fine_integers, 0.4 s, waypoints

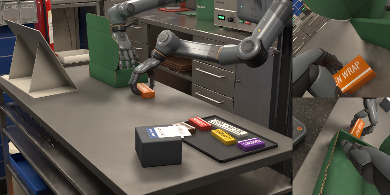R 588 -300 911, 0 -26 -97, 3 97 -26, 28, tips 58 103 74, 33 142 97, 6 153 101, -21 141 102. L 585 -34 857, 0 1 -100, -100 0 0, 46, tips 17 -15 124, 26 -77 124, 6 -78 124, -15 -76 121. Base. Camera 1140 1725 1404, -29 -91 -30, -95 31 -1
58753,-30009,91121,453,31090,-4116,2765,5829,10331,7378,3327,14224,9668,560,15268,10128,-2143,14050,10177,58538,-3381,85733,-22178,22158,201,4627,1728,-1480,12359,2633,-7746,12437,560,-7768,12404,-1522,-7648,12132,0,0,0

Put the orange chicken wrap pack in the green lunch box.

58755,-30034,91124,491,31167,-4066,2713,5810,10374,7400,3329,14233,9658,560,15278,10116,-2202,14288,9860,58538,-3381,88233,-22317,22017,168,3063,1738,-2295,12274,2634,-7161,12374,560,-7369,12404,-1519,-7410,12121,-14,0,0
